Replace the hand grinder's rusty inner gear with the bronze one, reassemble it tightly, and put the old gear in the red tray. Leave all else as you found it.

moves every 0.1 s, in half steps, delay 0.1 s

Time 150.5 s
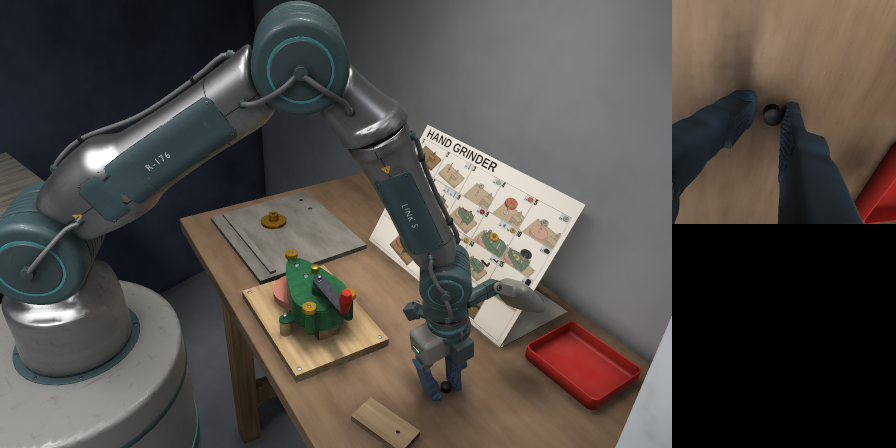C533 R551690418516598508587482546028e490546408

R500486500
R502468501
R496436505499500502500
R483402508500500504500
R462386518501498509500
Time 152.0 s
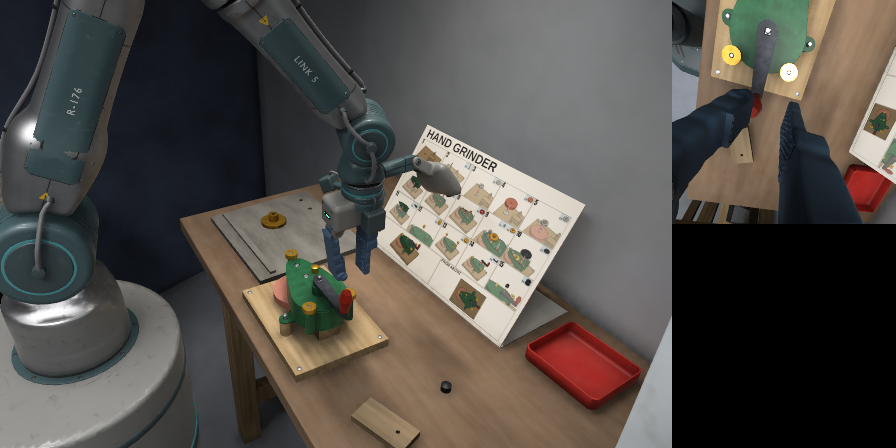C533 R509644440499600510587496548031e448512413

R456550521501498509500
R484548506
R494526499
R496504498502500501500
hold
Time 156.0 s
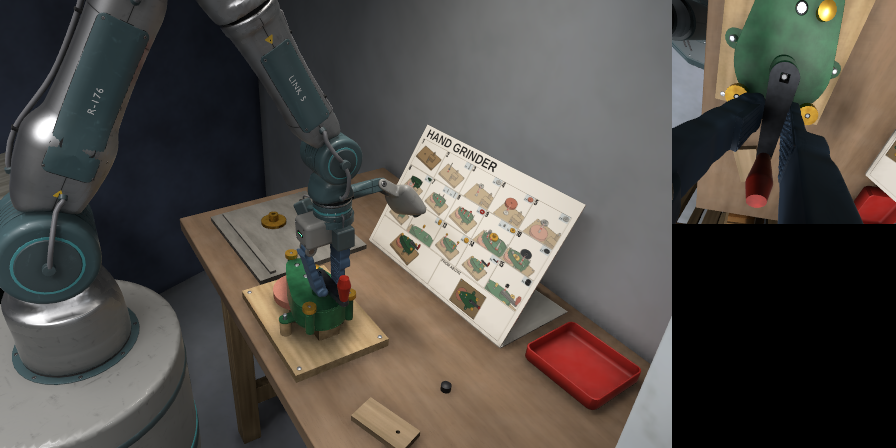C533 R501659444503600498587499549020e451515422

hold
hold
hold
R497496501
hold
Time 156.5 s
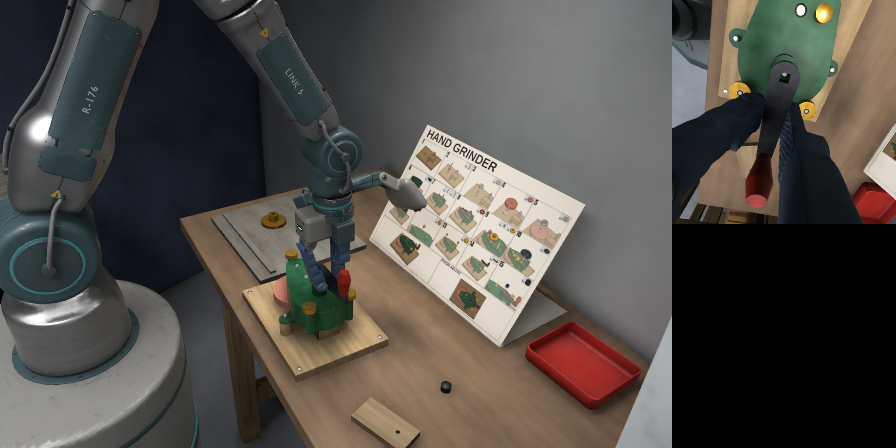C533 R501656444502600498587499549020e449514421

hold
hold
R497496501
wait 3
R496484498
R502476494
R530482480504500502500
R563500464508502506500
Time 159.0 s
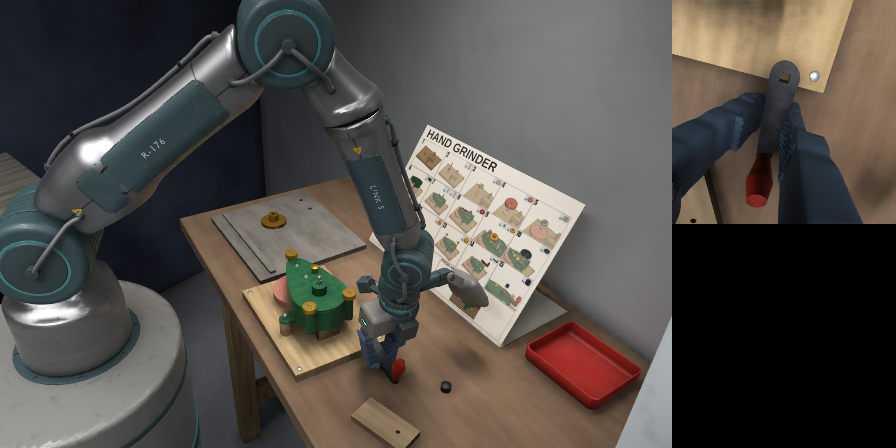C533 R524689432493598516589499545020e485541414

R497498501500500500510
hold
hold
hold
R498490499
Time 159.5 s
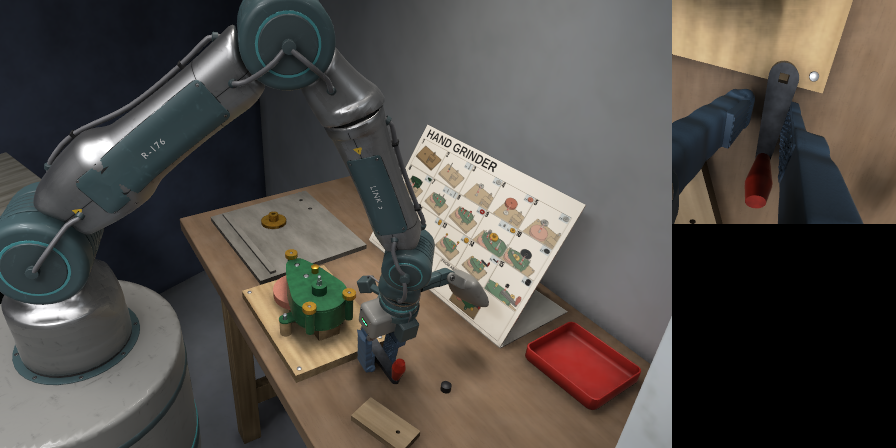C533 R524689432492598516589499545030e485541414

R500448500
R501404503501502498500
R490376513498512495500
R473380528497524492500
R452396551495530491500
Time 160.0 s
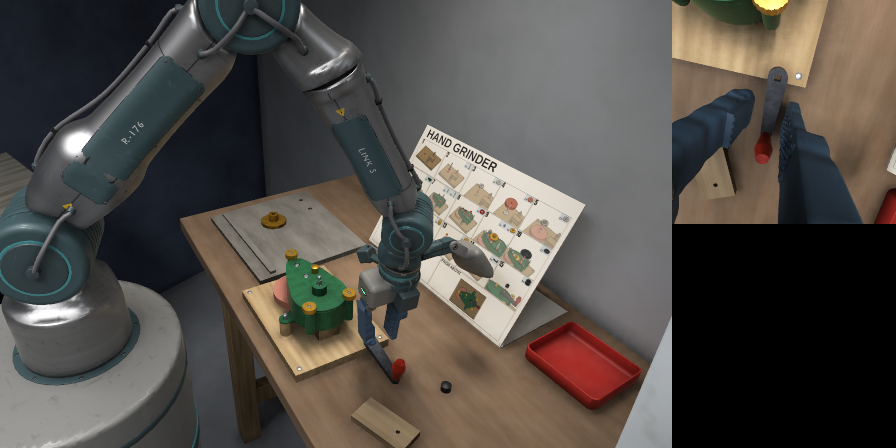C533 R523671434496599516591498540030e476531413

R435416570493530491500
R420438585492530492500
R412456593492530492500
R407472595493532495500
R407480595494532493500
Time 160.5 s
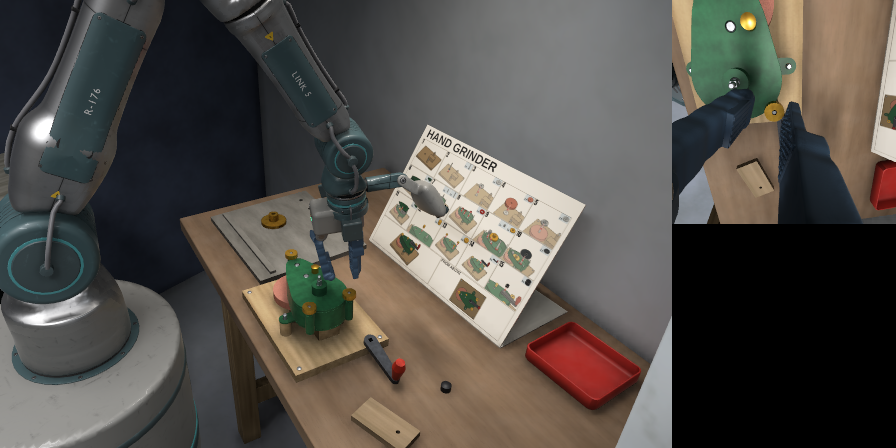C533 R506654453507599509598491515030e451515421

R406488597493532495500
R408490593492530494500
R422492580493524497500
R443494558496518498500
R470498530500510500500
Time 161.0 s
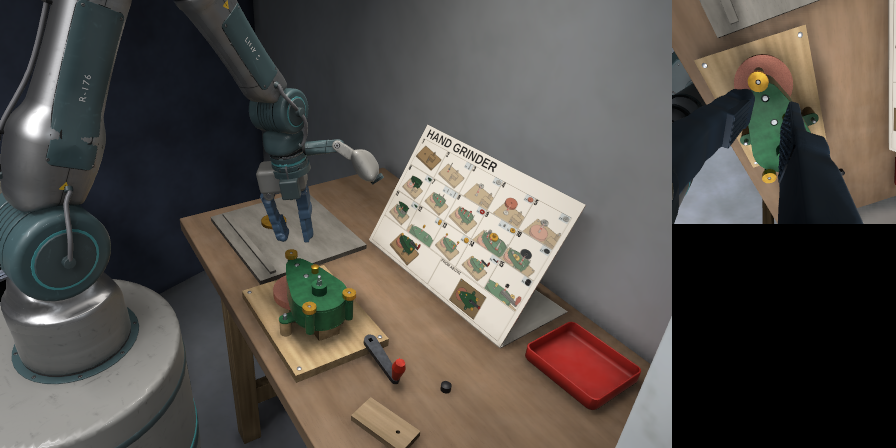C533 R485652475514599499599486492030e437512432

hold
R499498497
hold
hold
hold
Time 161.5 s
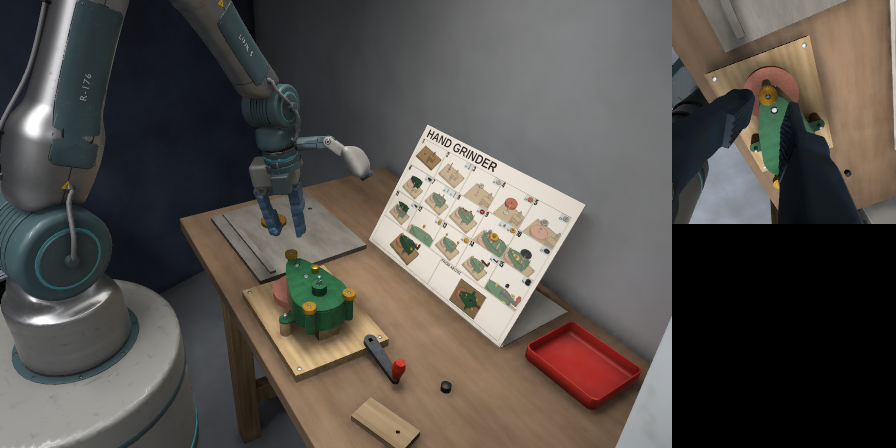C533 R483652478514599499598486489030e435513434

hold
R499500497
hold
hold
hold
R501534498
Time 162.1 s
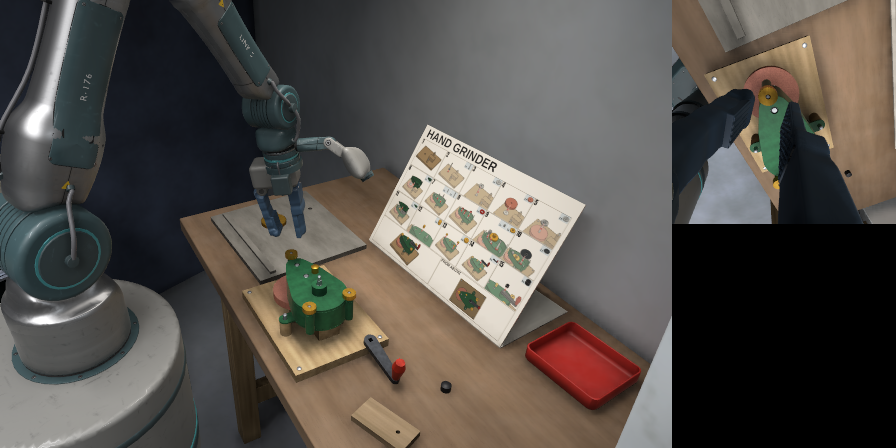C533 R483652477514599499598486489030e436513434

R502566496
R502576496
R498552499500500500500
R494526498
R492508499
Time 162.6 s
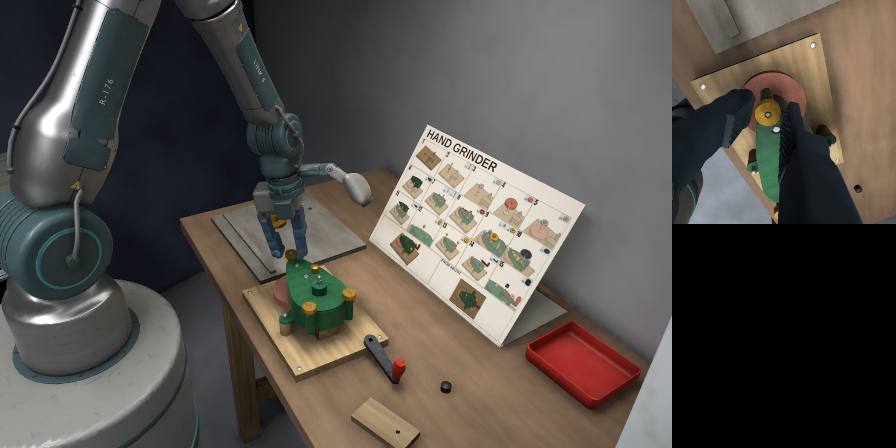C533 R483666477514599498598486489030e443518442

hold
hold
R498498499
R498498499500500500480
hold
hold
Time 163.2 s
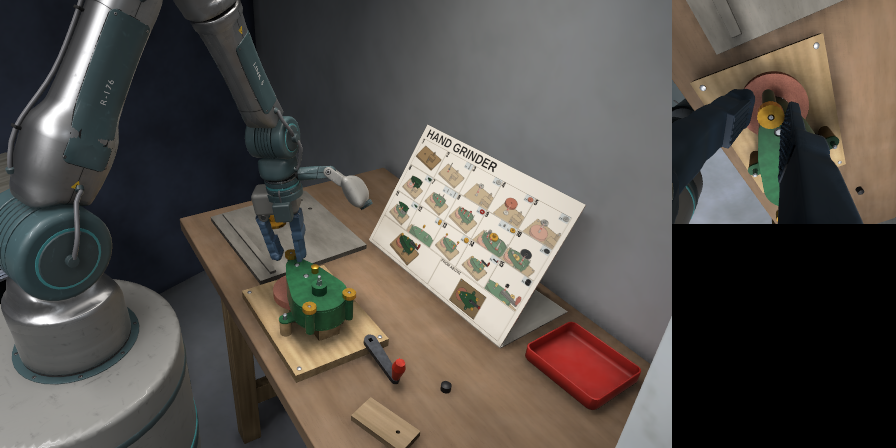C533 R483666477514599499598486489025e443519443

hold
hold
hold
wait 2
R498498504500460500500
R499500508500418500500
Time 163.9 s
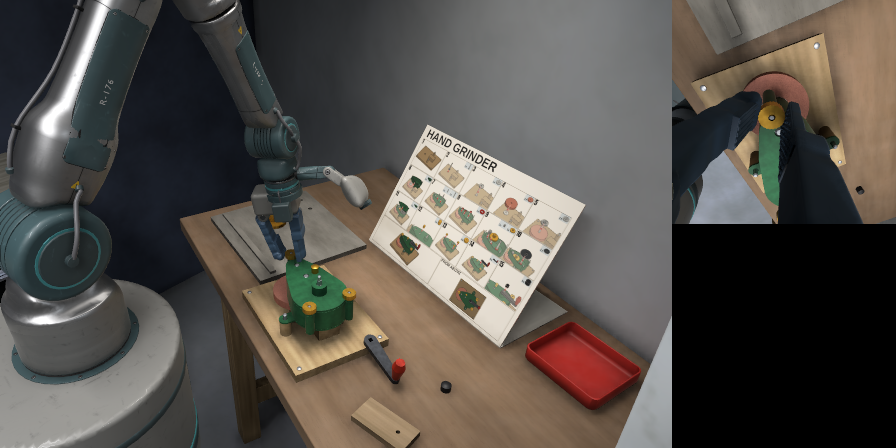C533 R483666477514599499598486489023e443519443

R496500509500400500500
R494500508500404500500
R492500508500408500500
R493500506500410500500
R491498505501410498500
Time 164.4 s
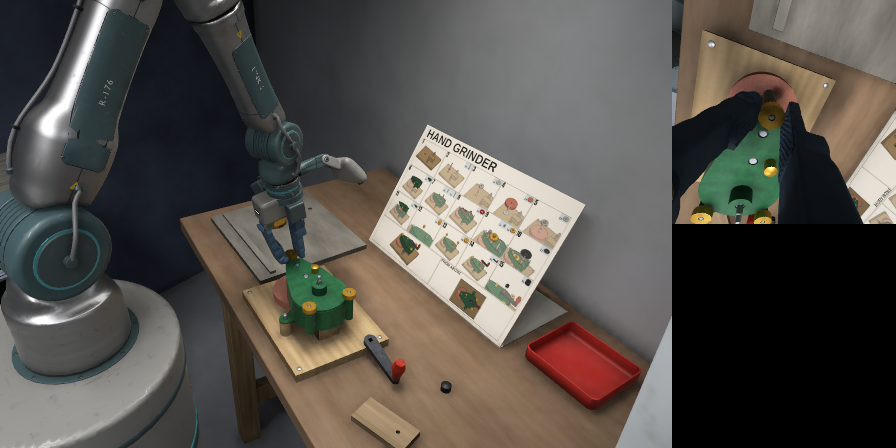C533 R482666480511599508579486560023e444518441

R489498504501410498500
R488500502501406498500
R488500502500402500500
R487500499500394500500
R486498496500384500500
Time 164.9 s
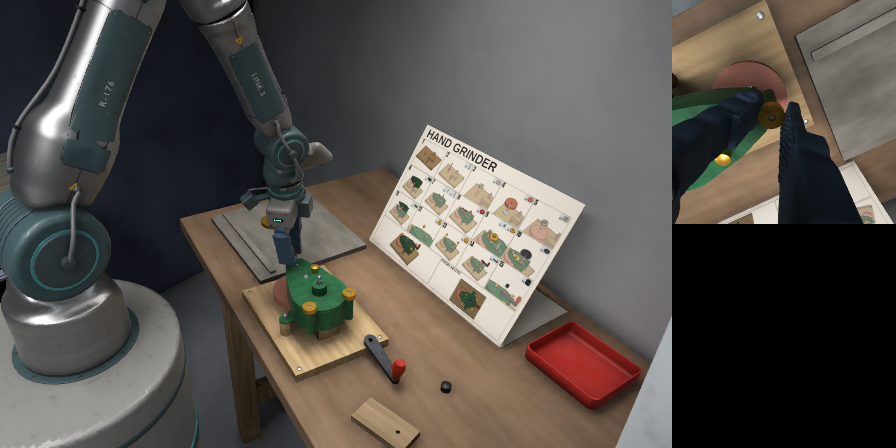C533 R480666481502599514511486598023e446519439

R485498494500376500500
R487498490498372499500
R488498488498372499500
R491498485498374499500
R494498484498374499500
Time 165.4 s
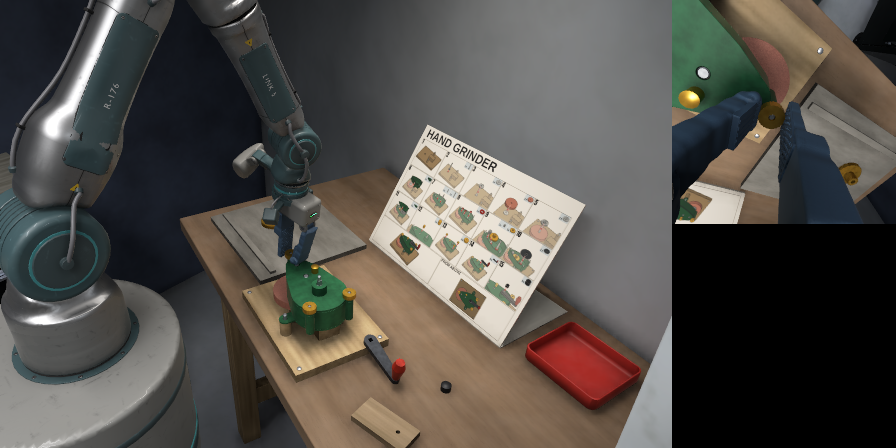C533 R477666480489599509420486558023e448520440

R496498483498374499500
R501498483498374499500
R503498484498374499500
R506498485499374497500
R509498489499374497500
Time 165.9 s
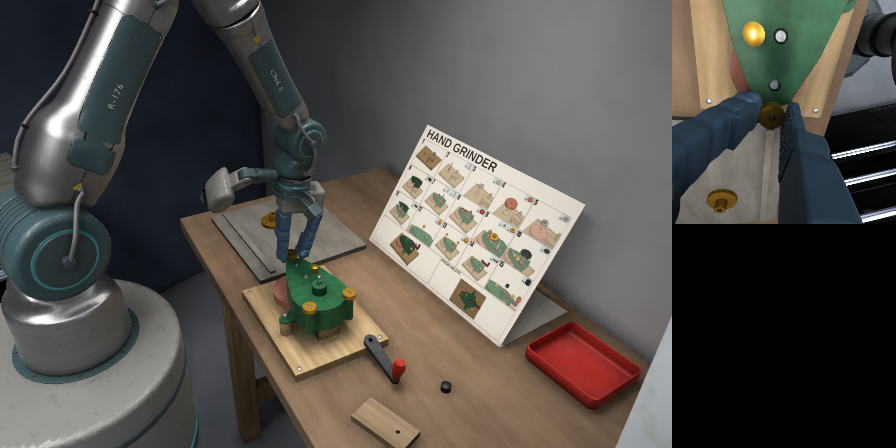C533 R476666476487599494412486454023e448522443

R511498489498374499500
R512498492498376499500
R512498497498376499500
R513498499498374499500
R513498501500374500500
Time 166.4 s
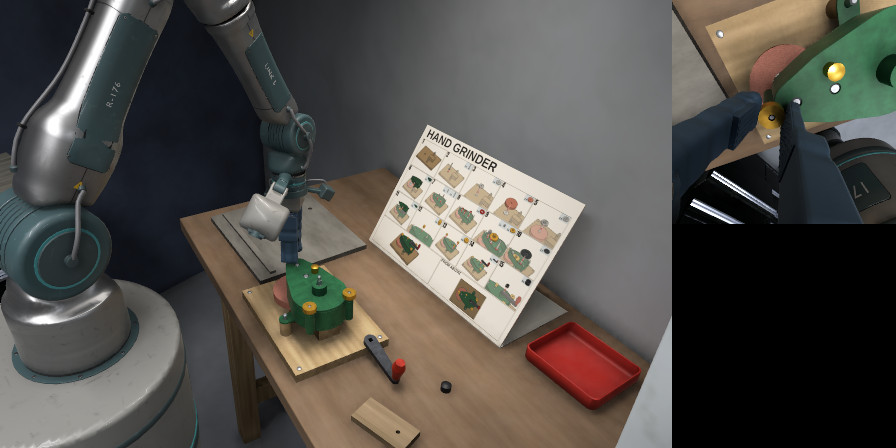C533 R479666474500599486501486401023e446521445

R511498505501374498500
R508498506499402497510
R504498502499448497507
hold
hold
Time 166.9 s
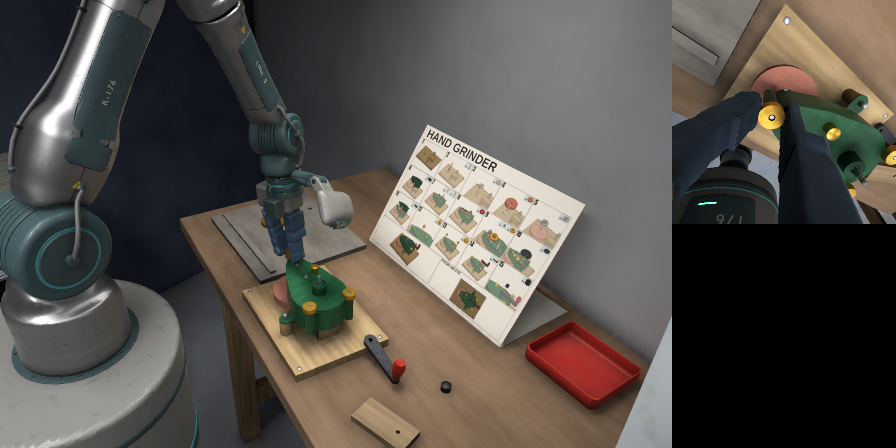C533 R482666476511599491577486438023e444520444

hold
hold
R499498497500500500500
hold
hold
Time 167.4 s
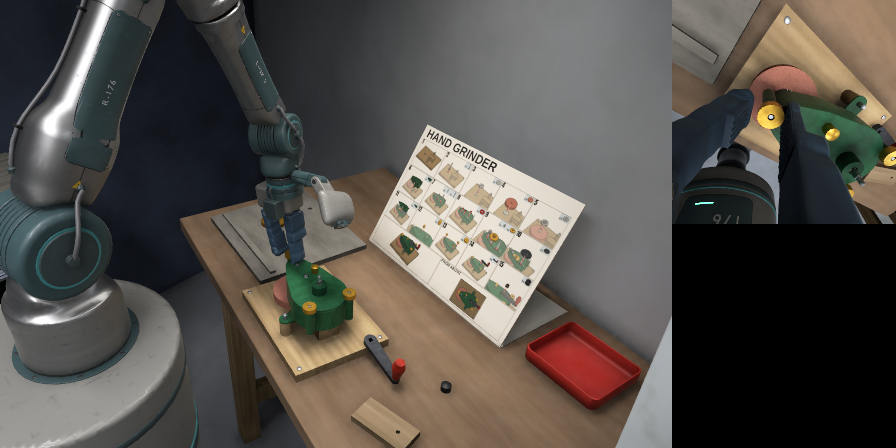C533 R482666475511599491578486438030e444520444

hold
R496498494500550500500
R492496488500600500500
R488496488500628500500
R482498492500628500500
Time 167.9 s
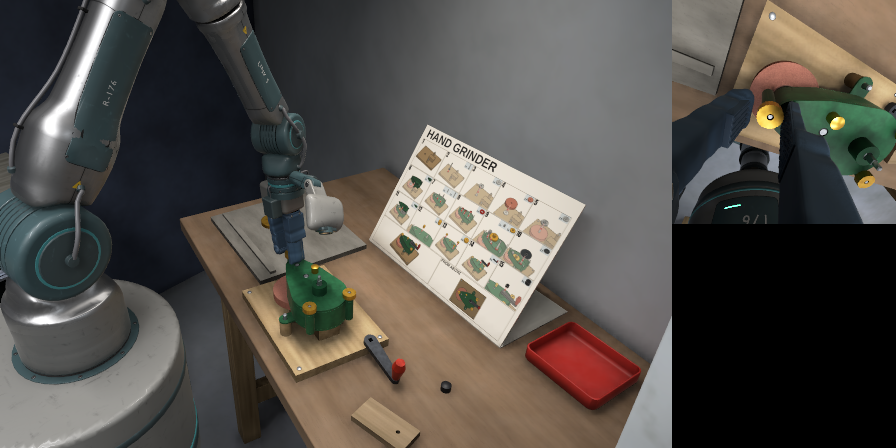C533 R481666474507599488554486417030e444520444

R481498498500630500500
R482498501502630501500
R483498504502628501500
R484498506501628503500
R486498512501628503500
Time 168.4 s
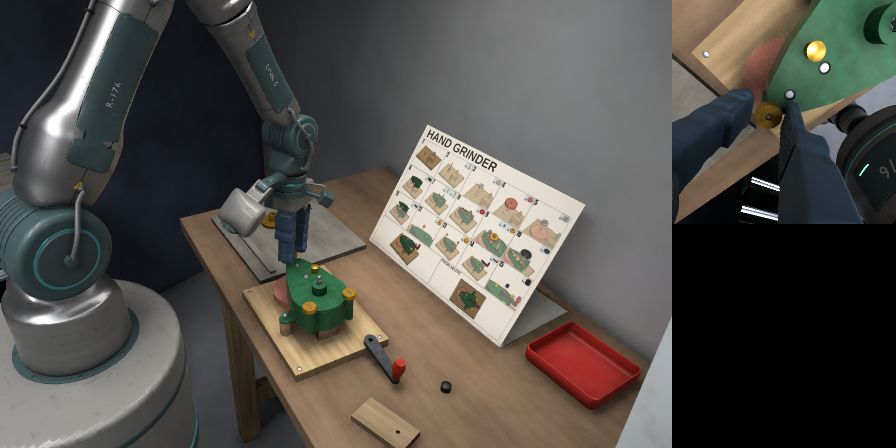C533 R477666474494599488448487416030e447521444

R490498513501628503500
R493498517502628501500
R496498515502628501500
R500498515502628501500
R504498515502628501500
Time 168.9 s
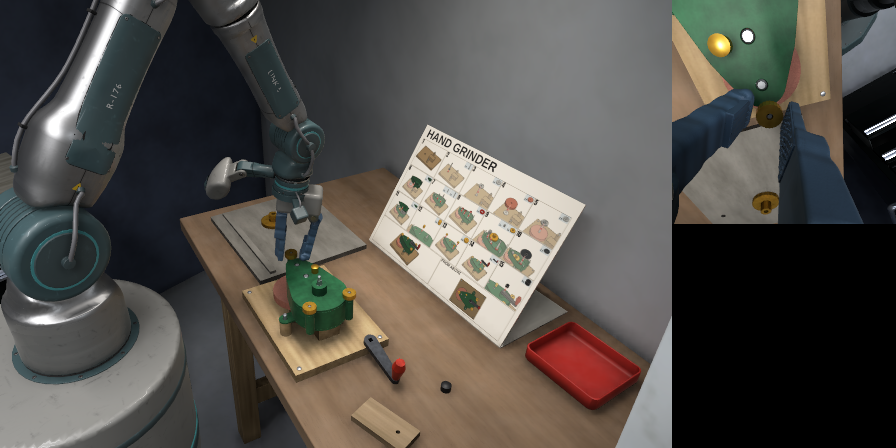C533 R475666478486599501401486510030e448521442

R509496515503628499500
R511496511503626499500
R512498507503624499500
R515498504503622499500
R514498502500614500500
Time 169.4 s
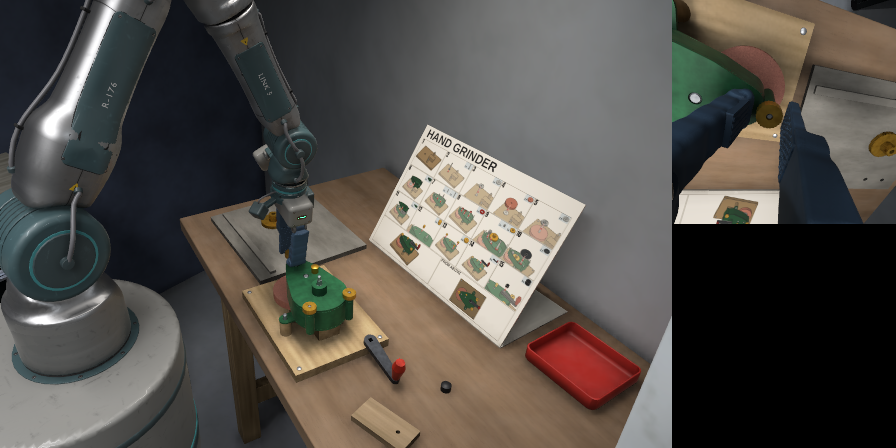C533 R478666481495599513466486593030e447519440

R512496498500606500500
R511496496501598498500
R509498493501596498500
R510498491501592498500
R507498490500592500500
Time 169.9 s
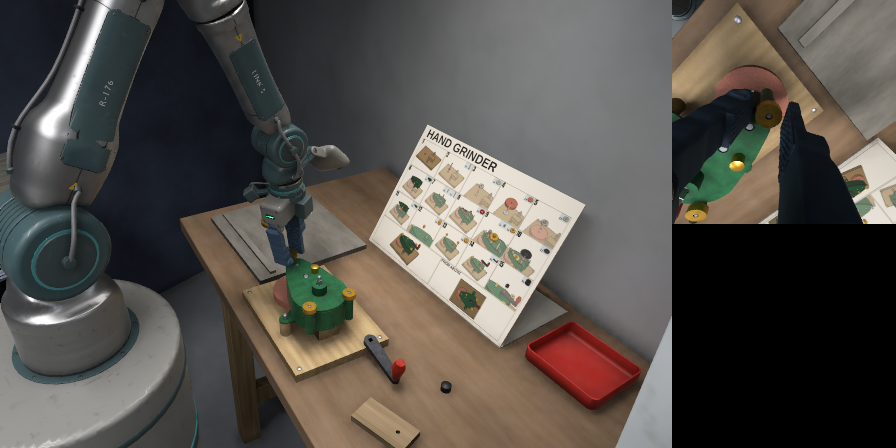C533 R481666481507599512554486583030e445518440

R503498488500592500500
R501500487500592500480
R500500489501568498500
hold
R499498497498508499500
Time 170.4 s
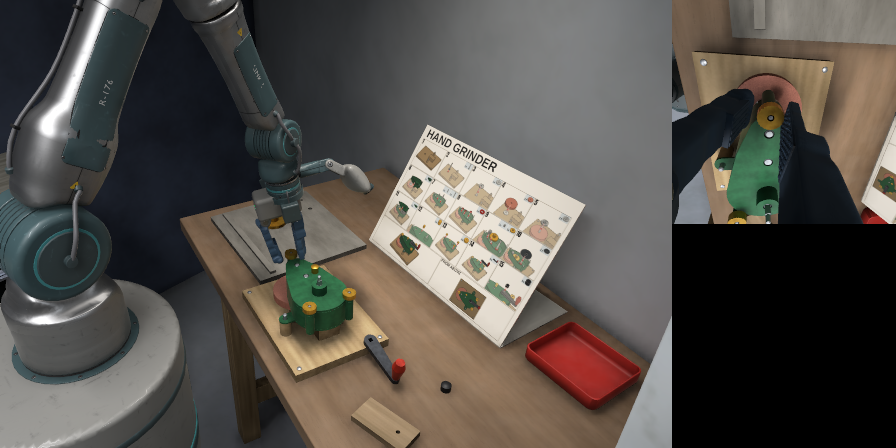C533 R483666479513599504596486525027e443519442

hold
hold
hold
hold
R497496503500464500500
R495496507500428500500
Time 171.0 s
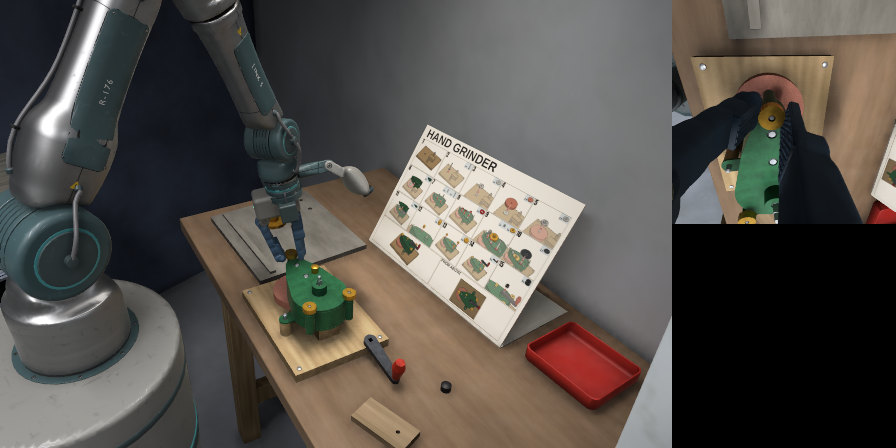C533 R482666478514599503597486521023e443519442

R494496508500408500500
R493496506500410500500
R491496505501410498500
R491496505501410498500
R490496502500406500500
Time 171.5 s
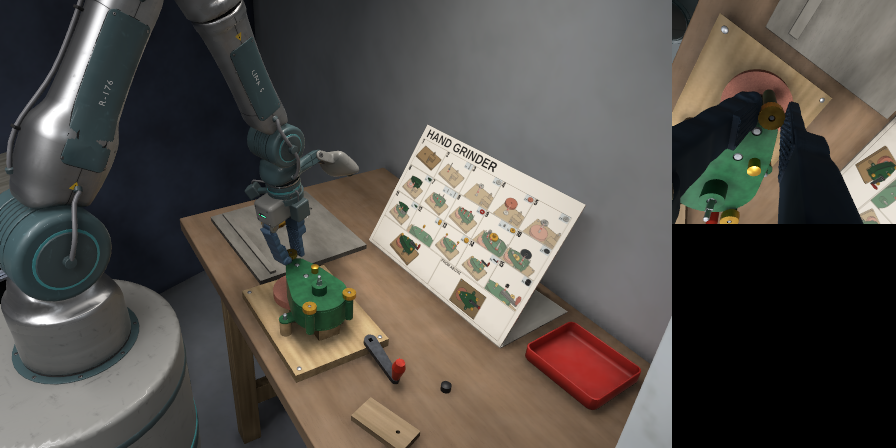C533 R481666480508599511560486579023e444518440

R488496502500402500500
R487496499500394500500
R486496496500386500500
R485496494500378500500
R486498492500374500500
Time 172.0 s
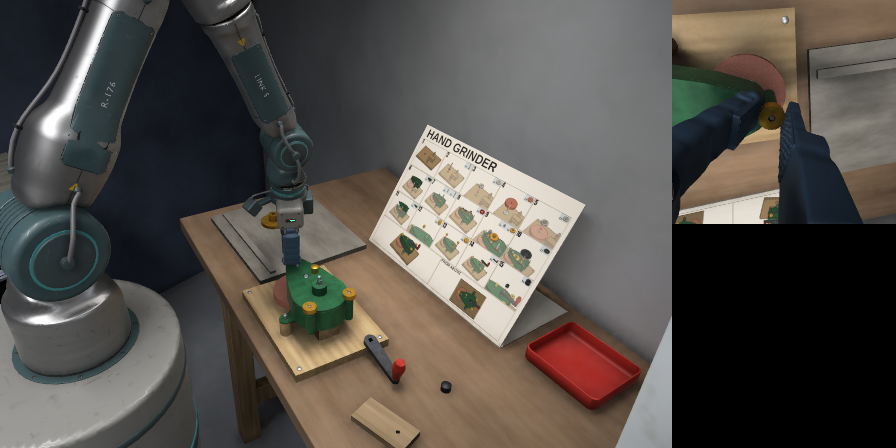C533 R478666481497599514476486596023e447519439

R488498488498372499500
R490498487498372499500
R494498484498372499500
R496498483500372500500
R501498483500370500500
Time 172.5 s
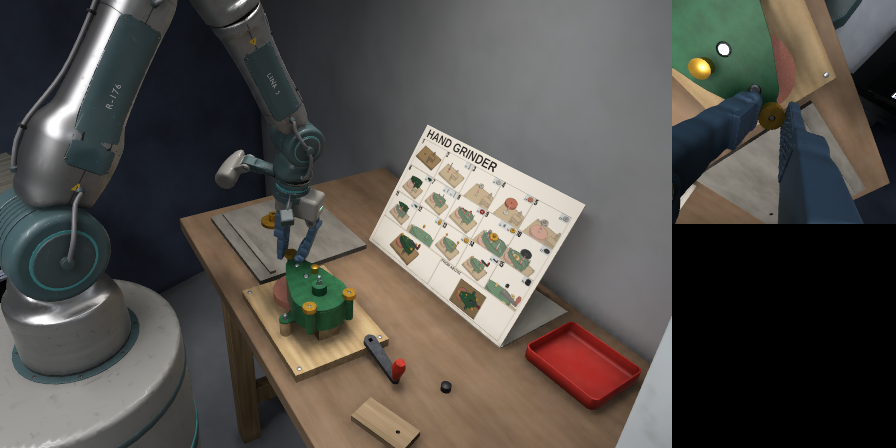C533 R476666478487599503403486522023e449521441

R503498484498370499500
R506498485498372499500
R508498486498372499500
R511498489499372497500
R512498492499372497500
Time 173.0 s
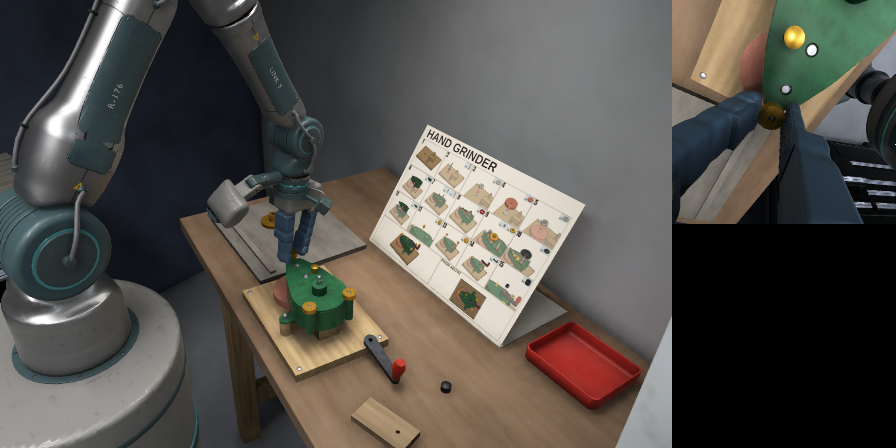C533 R477666475491599489439486422023e448522444

R513496495498372499500
R513496499498372499500
R513496501498372499500
R511496505499372497510
R508496506499404497507
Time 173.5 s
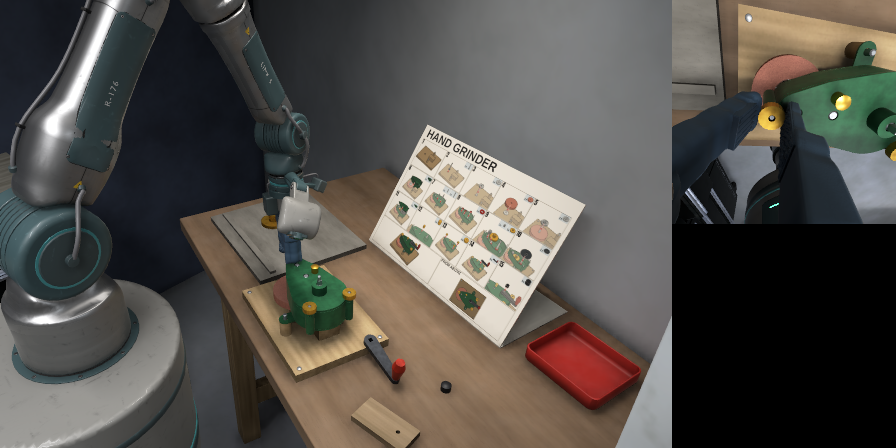C533 R481666475506599488544486411023e445521445

R504496502498452499500
R500498500500488500500
R498498499
hold
hold
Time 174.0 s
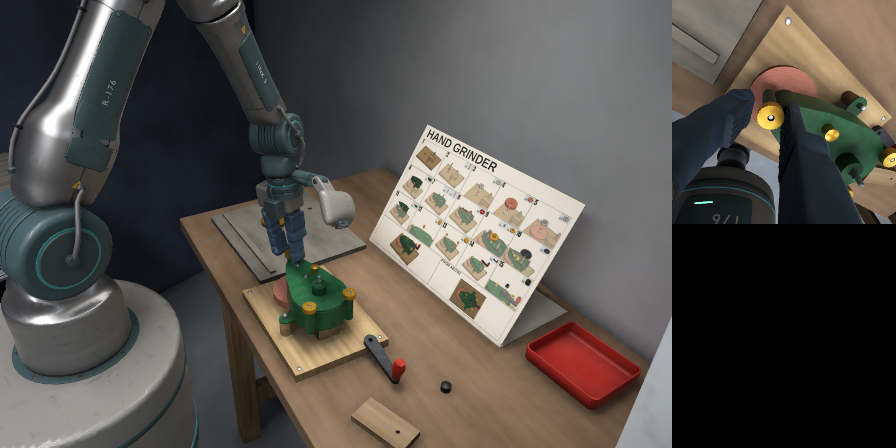C533 R482666475511599492578486439030e444520444

R499498497500510500500
R495498491500550500500
R492498488500596500500
R488498488500624500500
R483498493500630500500
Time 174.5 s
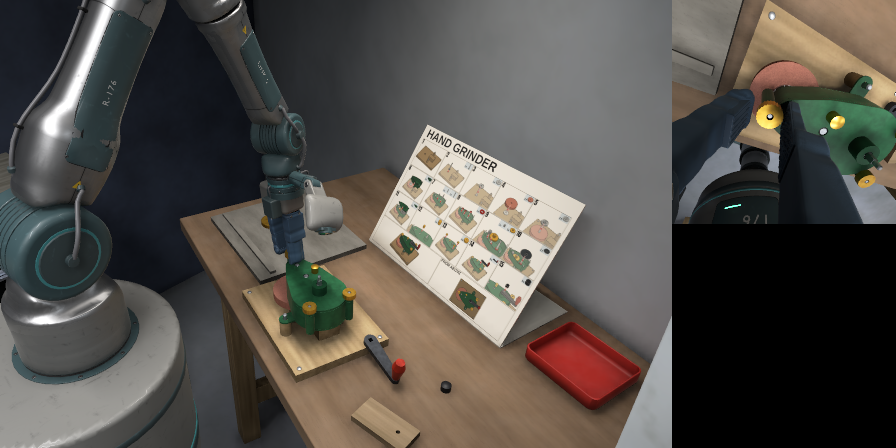C533 R481666474508599489554486417030e444520444

R482498497500628500500
R480498500502628501500
R481498503501628503500
R483498508501628503500
R486498512501628503500
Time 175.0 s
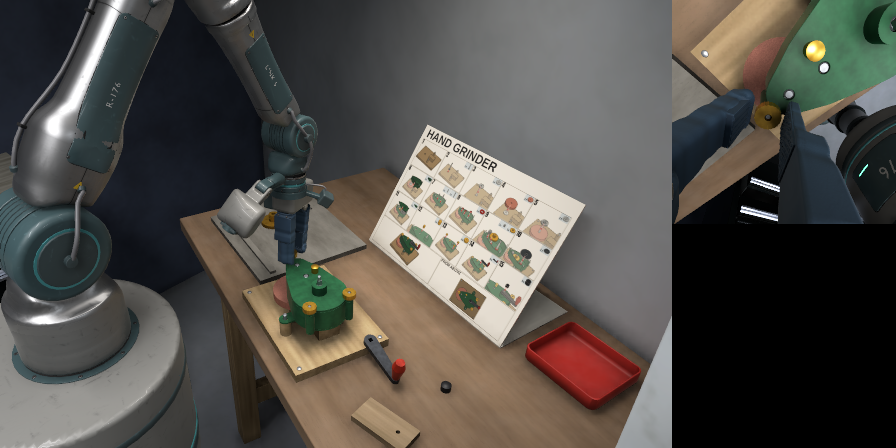C533 R477666474494599488448487415030e447521444

R489498515502628501500
R493496517502628501500
R497498516502628501500
R502498516502628501500
R504498515502628501500
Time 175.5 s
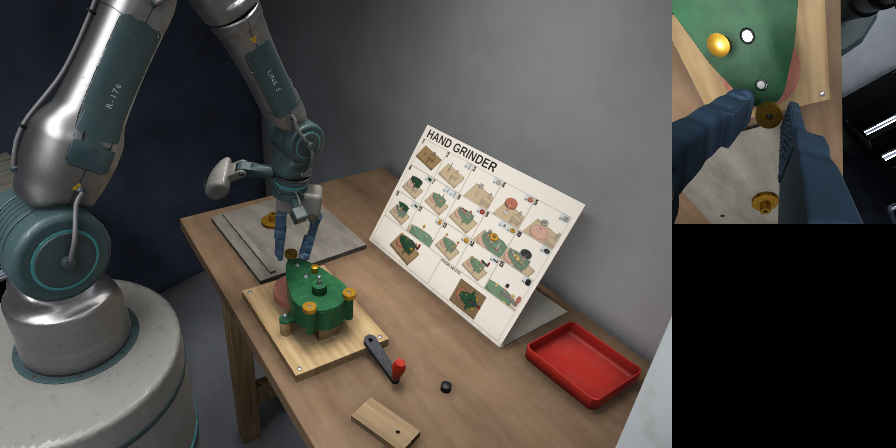C533 R475666478487599501401487510030e448521442

R507496514503628499500
R511496511503628499500
R512496507503626499500
R515498504503622499500
R514498502502612501500
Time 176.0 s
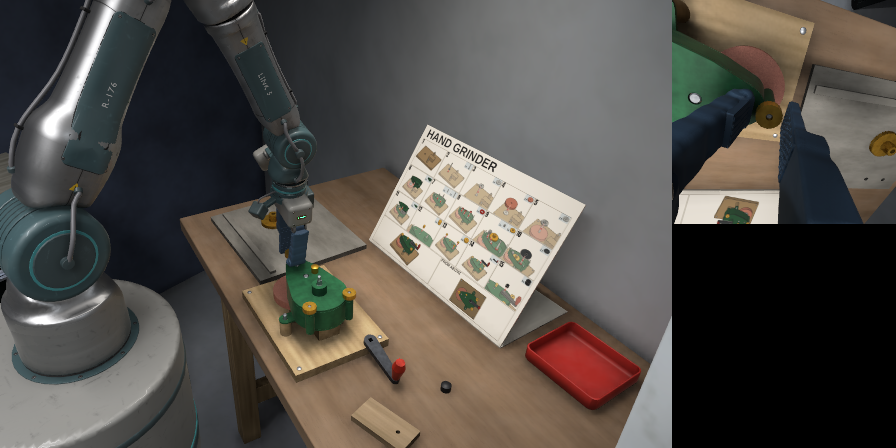C533 R478666481495599513466487593030e447519440

R513498499500604500500
R511496496501600498500
R509498493501596498500
R508498491501592498500
R508498491500592500500
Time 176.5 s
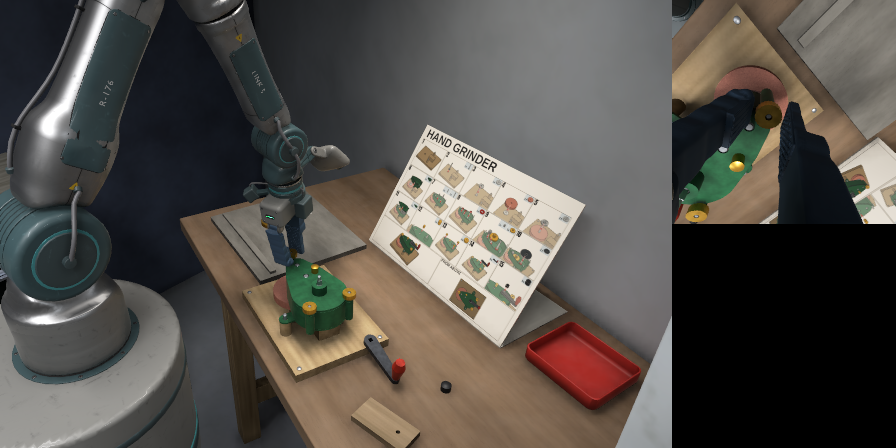C533 R481666481507599512554486583030e445518440

R503498488500592500500
R502498486500592500480
R500498489499566497500
R500498496498532499500
hold
